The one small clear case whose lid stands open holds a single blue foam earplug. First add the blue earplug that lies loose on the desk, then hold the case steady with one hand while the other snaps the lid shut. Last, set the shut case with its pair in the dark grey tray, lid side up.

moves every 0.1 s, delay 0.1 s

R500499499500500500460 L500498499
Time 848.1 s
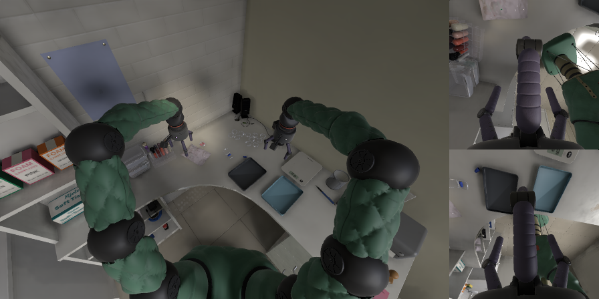C551 R561657375500600500600500491102e571566293 L447664385500600500600500491102e431568306

R497504502500500500460
R493511508500501500460
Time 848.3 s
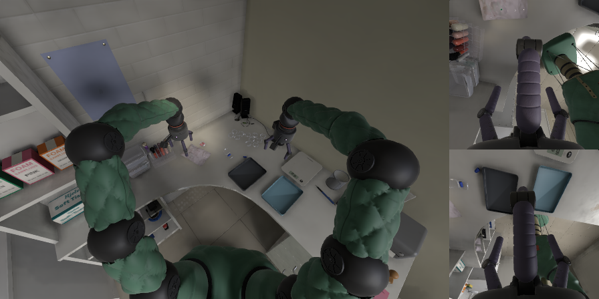C551 R561657375500600500600500491102e571566293 L447664385500600500600500491102e431568306

R487523517500501500460 L500499499
R481535526500502500460
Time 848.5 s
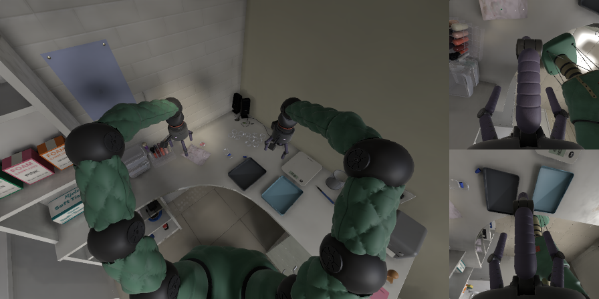C551 R559660378500600500599500490066e570569297 L447664385500600500600500491102e431568306

R476544533500502500460
R474548535501502500500
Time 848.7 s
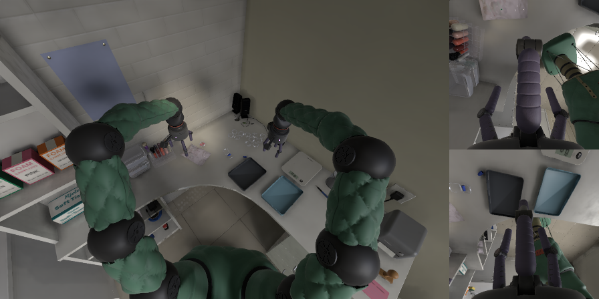C551 R555668384500600499599500489052e567574303 L447664385500600500600500491102e431568306

R473548536501502500500
R474548536501502500500
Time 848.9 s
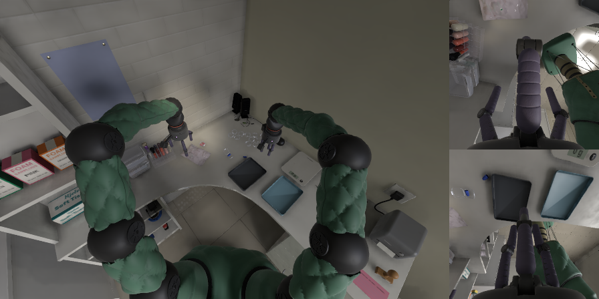C551 R551674388500600499599500488026e566577307 L447664385500600500600500491102e431568306

R473549536501502500500
R473549536501503500500
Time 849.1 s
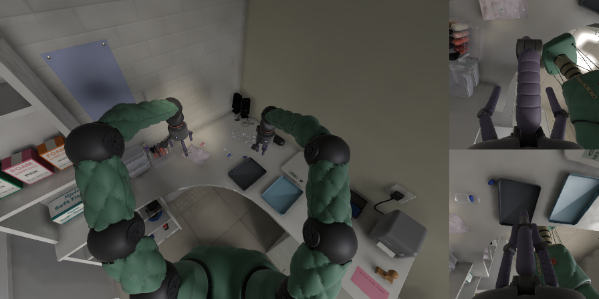C551 R547683395500600499599500487026e562585314 L447664385500600500600500491102e431568306

R473549536
R474549537502503500500
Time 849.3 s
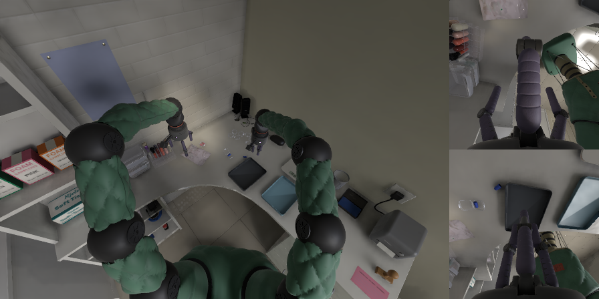C551 R541694402500600499599500485026e556598323 L447664385500600500600500491102e431568306

R475549535
R477548532501502500500
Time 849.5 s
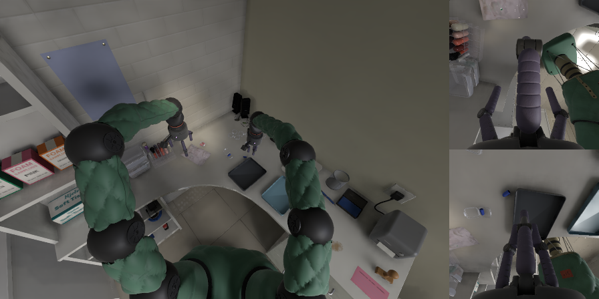C551 R536702409500600499599500483026e551609328 L447664385500600500600500491102e431568306

R481544526
R486537518
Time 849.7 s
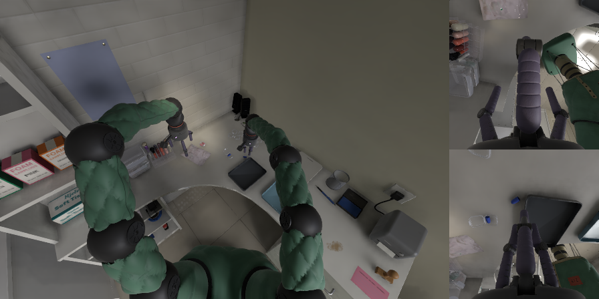C551 R534709413500600499598500483026e549615330 L447664385500600500600500491102e431568306

R492526511
R497514505
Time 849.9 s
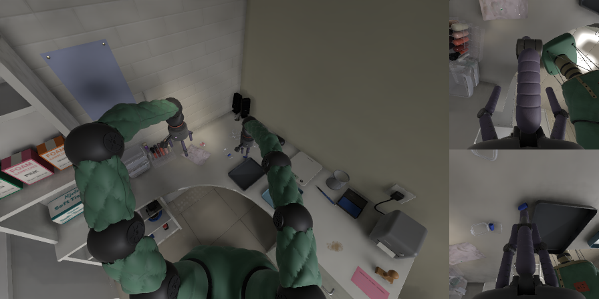C551 R531716416500600499598500482026e544630333 L447664385500600500600500491102e432568305

hold
hold
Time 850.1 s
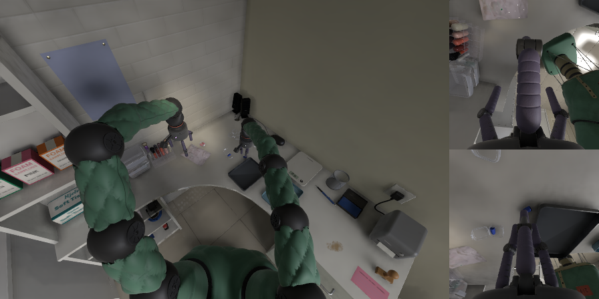C551 R531718417500600499598500482026e543632334 L447664385500600500600500491102e431568305

R501498498501500500500
hold
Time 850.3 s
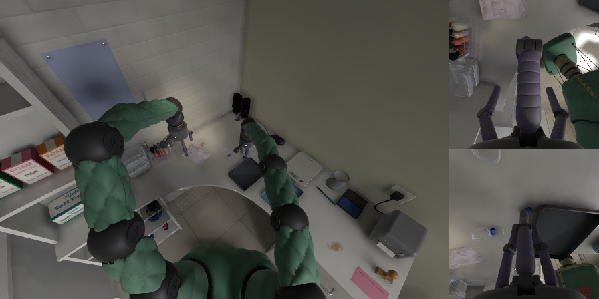C551 R531718417500600500598500482026e543632334 L447664385500600500600500491102e431568306

hold
hold
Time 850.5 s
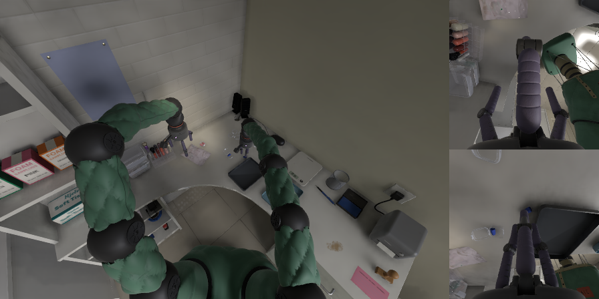C551 R531718417500600500598500482026e543632334 L447664385500600500600500491102e431568306

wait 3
R501497497
R501496497
hold
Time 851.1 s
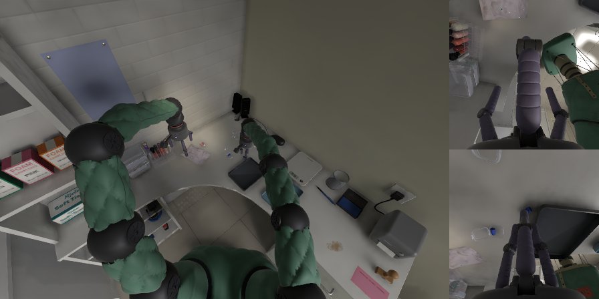C551 R531718417500600500598500482026e543631334 L447664385500600500600500491102e431568306

hold
hold
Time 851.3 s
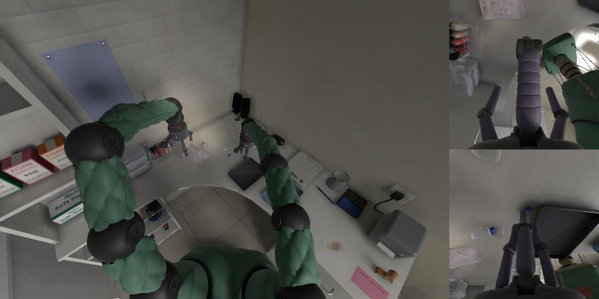C551 R531717417500600500598500482026e543631334 L447664385500600500600500491102e431568306

R501505498500498500500
R502512499500497500500
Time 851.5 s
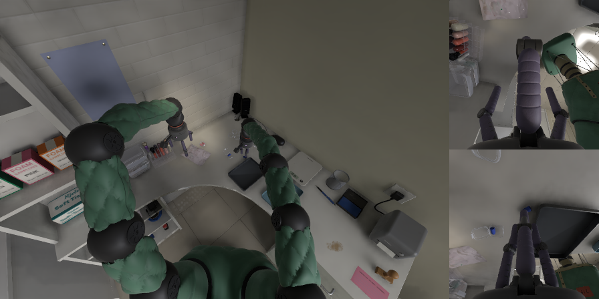C551 R531718417500600500599500483026e543631334 L447664385500600500600500491102e431568306

R502517498500497500500
R502517499
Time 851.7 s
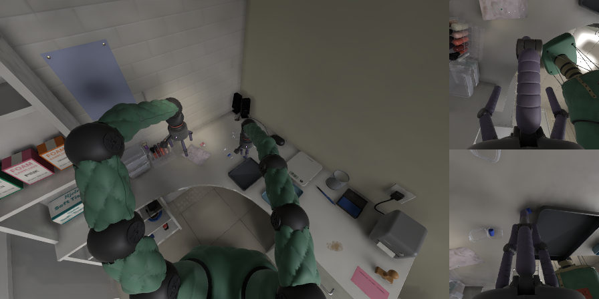C551 R531721417500600500599500485026e543634334 L447664385500600500600500491102e432568306

R501515498
R501513498
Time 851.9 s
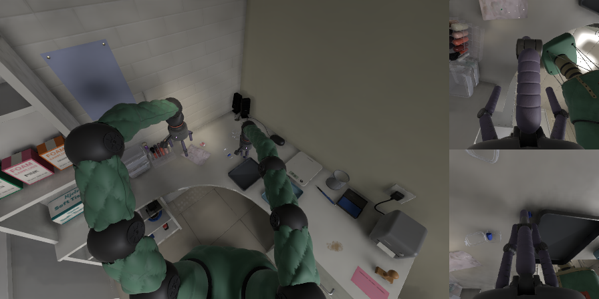C551 R531723417500600500599500485026e543635334 L447664385500600500600500491102e431568306

R501508498
hold
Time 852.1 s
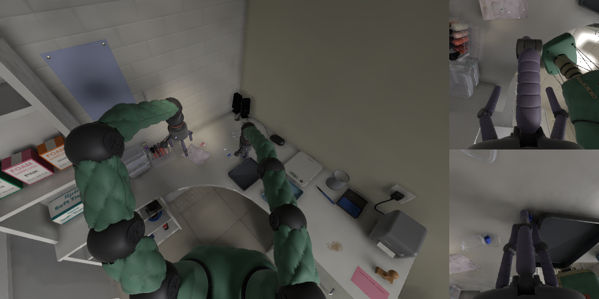C551 R531726417500600500599500485026e542639334 L447664385500600500600500491102e431568306

hold
R501498498501500500486
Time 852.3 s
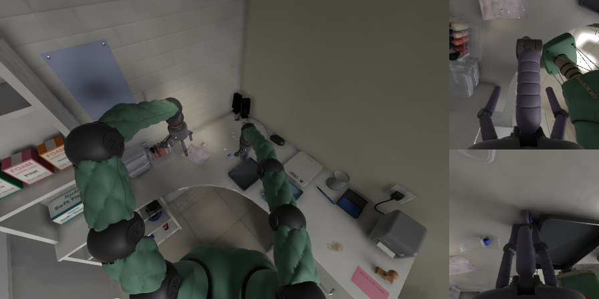C551 R531727417500600500599500485026e542639334 L447664385500600500600500491102e431568306

hold
hold
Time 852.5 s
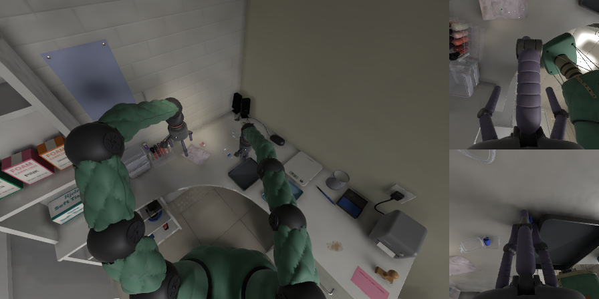C551 R531727417500600500599500485026e543639334 L447664385500600500600500491102e431568306

hold
hold
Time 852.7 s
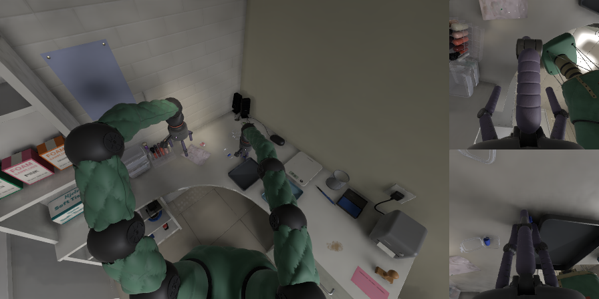C551 R531727417500600501599500485017e543638334 L447664385500600500600500491102e431568306

hold
hold
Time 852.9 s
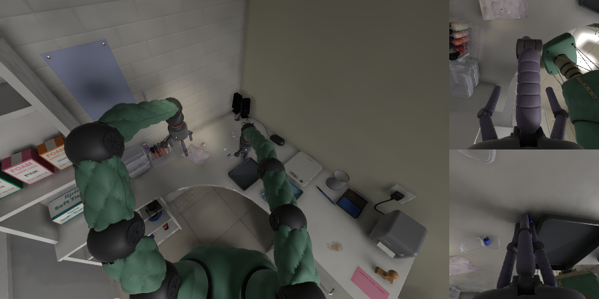C551 R531727417500600500599500485012e543638334 L447664385500600500600500491102e431568306

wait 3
R498489498500495500500
R494480498500490500500
R489475498500485500500
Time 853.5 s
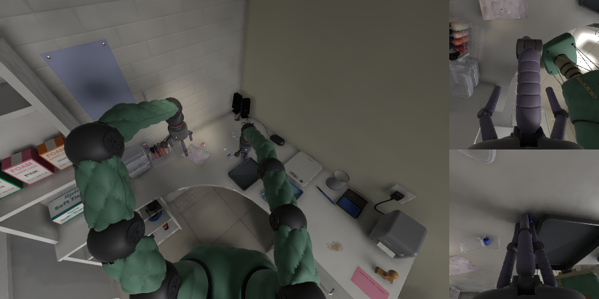C551 R531726417500600500599500487012e543638334 L447664385500600500600500491102e431568306

R484478497501482500500
R480485496501479500500
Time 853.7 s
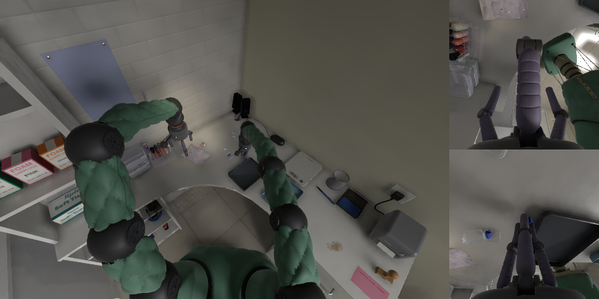C551 R529721417500600501600500497012e541633334 L447664385500600500600500491102e431568306

R479490497501478500500
R477493497501478500500
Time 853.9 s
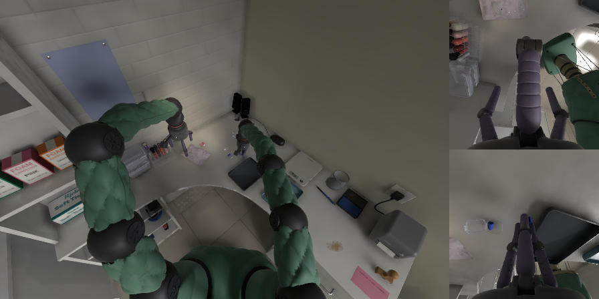C551 R525719417500600501599500510012e540631333 L447664385500600500600500491102e432568306

R476495498501478500500
R476495498501478500500
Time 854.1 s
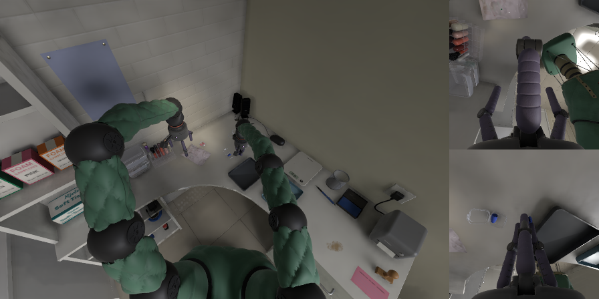C551 R522718417500600502598499520012e539631333 L447664385500600500600500491102e432568306

R476496498501478500500
R477497498501478500500
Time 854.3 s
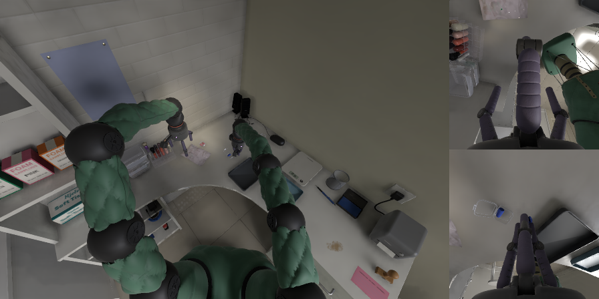C551 R517718417500600502593499536012e535631333 L447664385500600500600500491102e432568306

R478499497501479500500
R481502497501480500500
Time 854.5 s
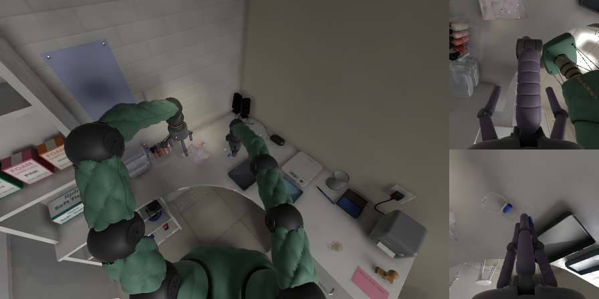C551 R513717417500600503588499548012e533632333 L447664385500600500600500491102e432568306

R485505498501483500500
R491504498501489501500
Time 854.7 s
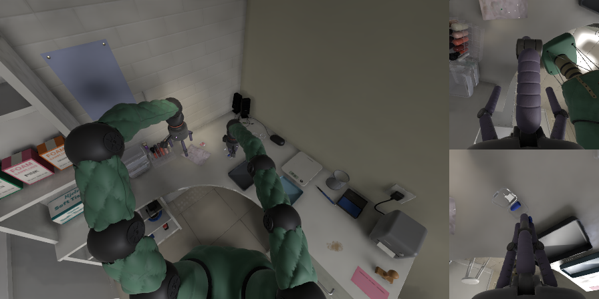C551 R510718417500600503583498556012e532632333 L447664385500600500600500491102e432568306

hold
R500499498500498500500
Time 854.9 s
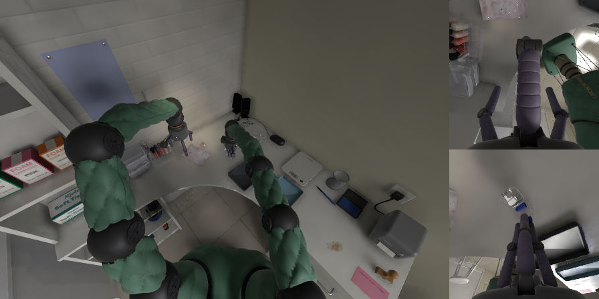C551 R508719417499600503578498562012e531634333 L447664385500600500600500491102e432568306

hold
hold
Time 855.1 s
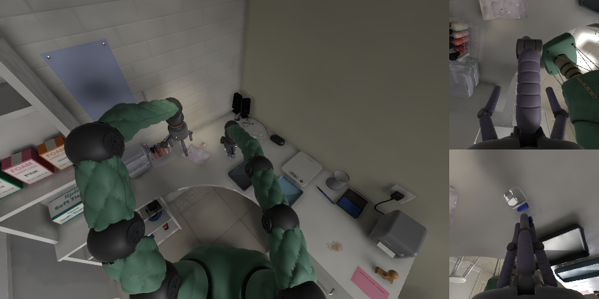C551 R507719417499600504577499563012e531634333 L447664385500600500600500491102e432568306

hold
R501502498
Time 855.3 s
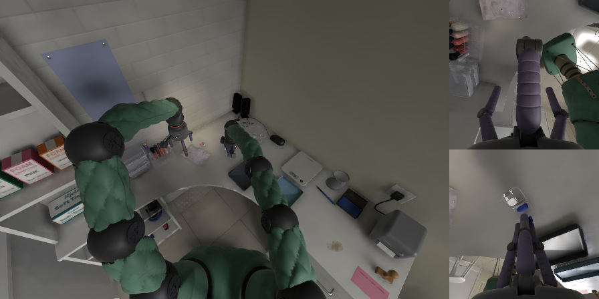C551 R507719417499600503577498564012e530635333 L447664385500600500600500491102e432568306

R501506498
R501509498
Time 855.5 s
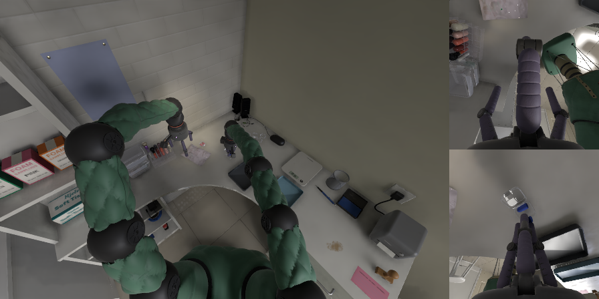C551 R507720417499600503577498564012e530636333 L447664385500600500600500491102e432568306

R502509498500499500515
R502506498
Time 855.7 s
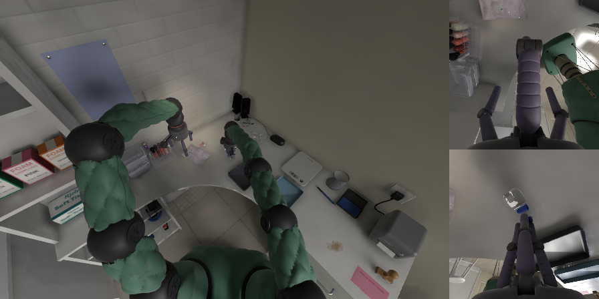C551 R507722417499600503577498564012e530638333 L447664385500600500600500491102e432568306

hold
hold
